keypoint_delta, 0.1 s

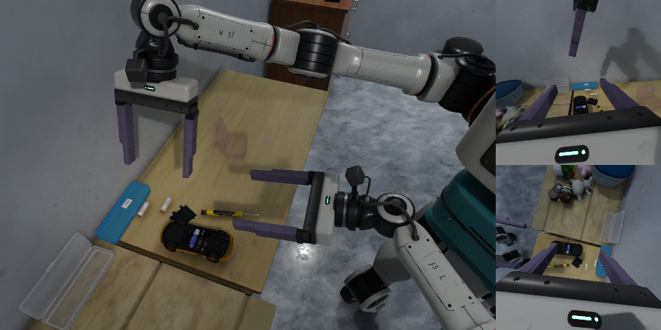R -166 457 401, -11 94 -32, -97 -3 25, 106. L 6 518 363, -94 21 27, 27 -4 96, 108. Camera 778, 1 75 66, 100 -1 0

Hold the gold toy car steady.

R500500500500500500500500501 L499502502497515492504507490
